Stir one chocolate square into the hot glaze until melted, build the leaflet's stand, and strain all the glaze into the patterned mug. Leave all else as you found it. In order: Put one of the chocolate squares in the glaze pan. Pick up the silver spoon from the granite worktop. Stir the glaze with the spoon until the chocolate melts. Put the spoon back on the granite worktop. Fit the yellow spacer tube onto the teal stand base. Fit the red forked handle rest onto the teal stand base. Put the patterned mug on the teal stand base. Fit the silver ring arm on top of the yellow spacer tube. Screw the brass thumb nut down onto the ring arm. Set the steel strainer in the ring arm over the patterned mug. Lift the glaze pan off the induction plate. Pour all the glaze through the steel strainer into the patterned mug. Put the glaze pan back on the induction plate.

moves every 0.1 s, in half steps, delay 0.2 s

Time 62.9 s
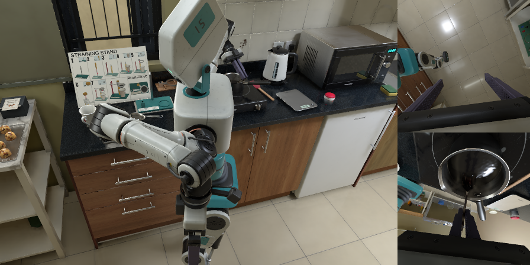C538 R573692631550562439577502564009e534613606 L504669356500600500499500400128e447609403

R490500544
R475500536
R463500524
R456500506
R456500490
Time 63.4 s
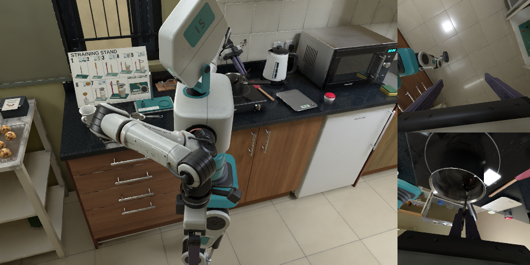C538 R571692642550561439576502564009e531622613 L504669356500600500499500400128e447609403

R464500473e488466488
R474500461
R491498455
R510500456
R527500464
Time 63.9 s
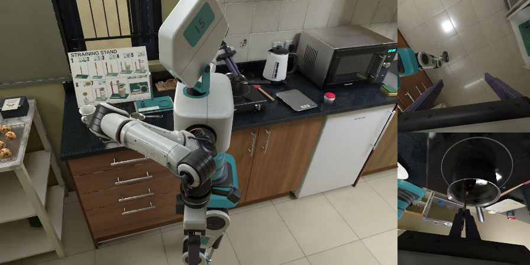C538 R562692636551561439576501565009e528616611 L504669356500600500499500400128e447609403

R539500476
R544500494
R544500510
R536500527
R524500539
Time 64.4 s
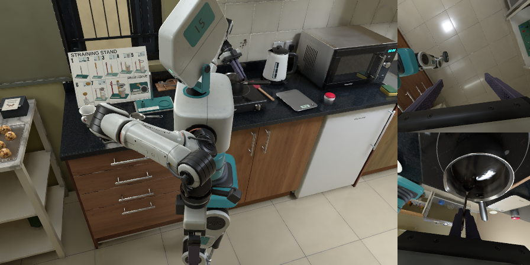C538 R571692629550561439577502564009e532611606 L504669356500600500499500400128e447609403

R507500546
R490500544
R475500536
R463500524
R456498506
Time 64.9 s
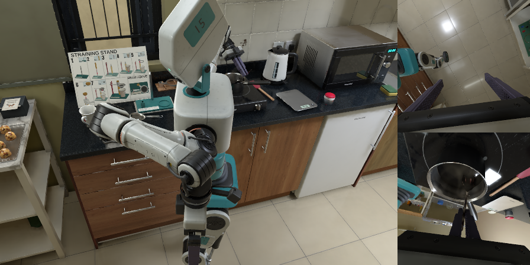C538 R573692640550561439577502564009e531620612 L504669356500600500499500400128e447609403

R454500490
R464500473
R476500461
R493498454
R510498454
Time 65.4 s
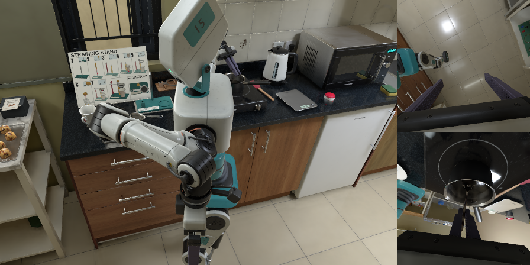C538 R563692638551561439576501565009e527619612 L504669356500600500499500400128e447609403

R525500464
R537500476
R544500494
R546500512
R536500527
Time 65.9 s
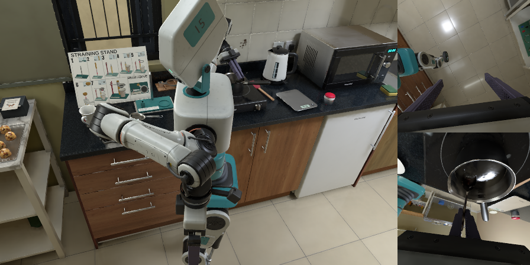C538 R570692629550561439577502564009e531611606 L504669356500600500499500400128e447609403

R524500539
R506500544
R490500544
R475500536
R463500524
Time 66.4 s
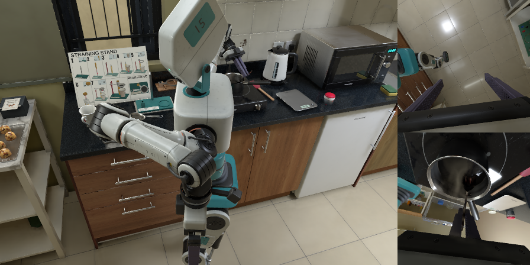C538 R575692638550561439577502564009e531618611 L504669356500600500499500400128e447609403

R456500506
R457500494
R473498492
hold
hold
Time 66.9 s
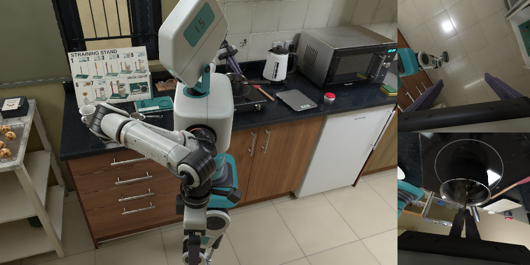C538 R565692641551561439576501565009e527621614 L504669356500600500499500400128e447609403

hold
hold
R503496495e509496495
R509492491
R514482484
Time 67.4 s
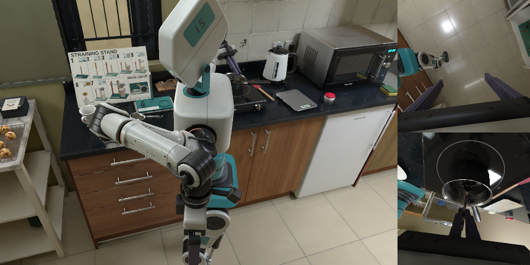C538 R564692641550561439576502564009e527620613 L504669356500600500499500400128e447609403

R519474477
R517470479
R514468484e498474484
R509468491e484476490
R503468495e485480492
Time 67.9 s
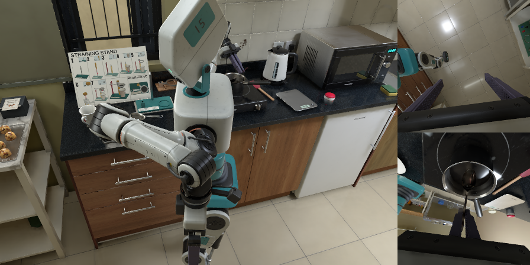C538 R568686636550562439576502565009e530614609 L504669356500600500499500400128e447609403

R502468498e483484492
R501468496e479484493
R503468495e483486494
R502470498e483486494
R502470498e479488497
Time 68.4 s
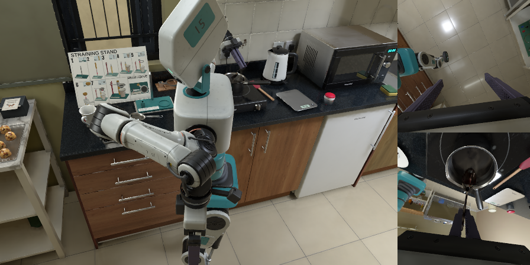C538 R569677635550561439576502564009e525609607 L504669356500600500499500400128e447609403

R502472498e483488496
R502478498e490492497
R502486500e490496499
R502494500e492500501
hold
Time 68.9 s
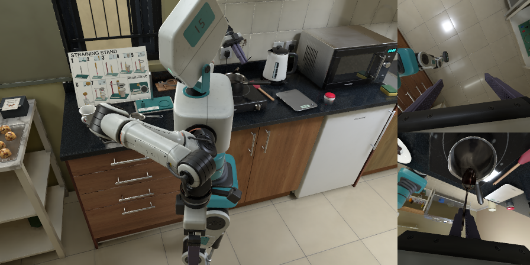C538 R570670634550561439576502564009e521605605 L504669356500600500499500400128e447609403

hold
hold
hold
hold
hold
